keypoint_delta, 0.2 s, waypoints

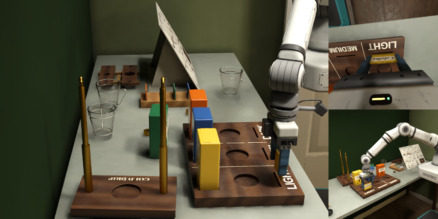R 276 607 1091, -1 100 -1, 3 -1 -100, 69. Base. Camera 685, 0 39 92, 100 1 0

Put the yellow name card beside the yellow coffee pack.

R499510502500500492499501507
